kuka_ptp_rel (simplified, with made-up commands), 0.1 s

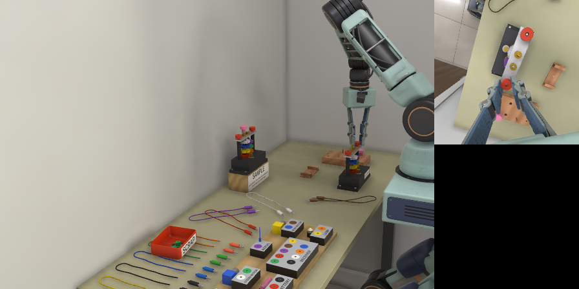R joints 12 43 -57 106 44 56 147, 312 -386 806, 0 -1 -100, 82 57 0, 21. Torso joints 236. Base. Camera -141 1310 1358, 49 -82 -31, -86 -50 -5

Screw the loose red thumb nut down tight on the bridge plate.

PTP_REL {A1 -0.43, A2 0.49, A3 -0.66, A4 -0.04, A5 0.48, A6 0.34, A7 3.38}
GRIP(30.7)
